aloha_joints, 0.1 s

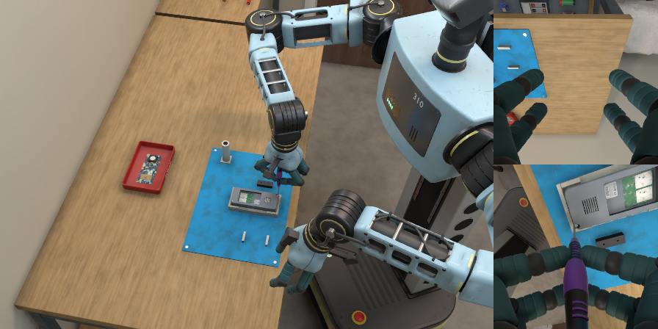R joints 80 27 -84 112 -97 96 -50, 380 -41 77, -2 -2 -100, 70 -71 0, 3, tips 18 -10 107, 19 9 107, -19 5 109, -19 -5 109. L joints 124 67 -116 118 97 -70 -70, 479 233 178, 31 -17 -94, 49 87 0, 58, tips 19 37 131, 19 -36 131, -19 -37 131, -19 36 131. Torso joints 653. Base. Camera 707 680 1135, -19 -59 -79, -95 31 0
[2.165, 1.166, -2.019, 2.063, 1.691, -1.222, -1.215, 0.52, 0.019, 0.037, 0.131, 0.019, -0.036, 0.131, -0.019, -0.037, 0.131, -0.019, 0.036, 0.131, 1.392, 0.477, -1.460, 1.960, -1.695, 1.675, -0.877, 0.03, 0.018, -0.010, 0.107, 0.019, 0.009, 0.107, -0.019, 0.005, 0.109, -0.019, -0.005, 0.109, 0.653, 0.000, 0.000, 0.000]

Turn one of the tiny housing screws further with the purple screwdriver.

[2.165, 1.165, -2.019, 2.062, 1.691, -1.222, -1.215, 0.52, 0.019, 0.037, 0.132, 0.019, -0.037, 0.131, -0.019, -0.037, 0.131, -0.019, 0.037, 0.131, 1.392, 0.476, -1.462, 1.960, -1.698, 1.676, -0.875, 0.00, 0.017, 0.000, 0.099, 0.027, -0.006, 0.094, -0.019, -0.013, 0.092, -0.019, 0.013, 0.092, 0.653, 0.000, 0.000, 0.000]
